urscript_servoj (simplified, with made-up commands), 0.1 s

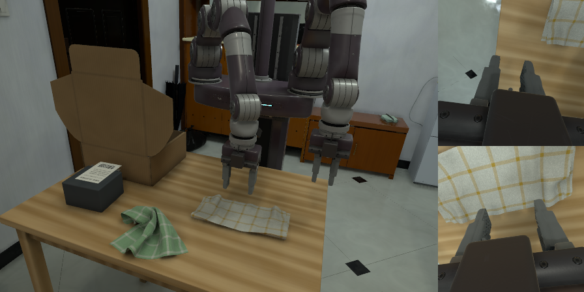R joints -35 48 22 77 -1 34 35, 430 73 85, -1 -1 -100, 2 -100 1, 60. L joints 16 24 29 108 0 20 -17, 383 285 135, 0 0 -100, -1 -100 0, 30. Torso joints 743. Base. Camera 1106 253 510, -86 -31 -41, -35 93 4
right: servoj([-0.6187, 0.8352, 0.3783, 1.3485, -0.0109, 0.5946, 0.6098])
right: rq_move(91)
left: servoj([0.2873, 0.4121, 0.4977, 1.8859, 0.0007, 0.3426, -0.2977])
left: rq_move(174)
set_torso([0.743])
set_base([0.000, 0.000, 0.0000])

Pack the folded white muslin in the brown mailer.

right: servoj([-0.6215, 0.9577, 0.3576, 1.2411, -0.0032, 0.5940, 0.5848])
left: servoj([0.2871, 0.4114, 0.4979, 1.8868, 0.0012, 0.3426, -0.2979])
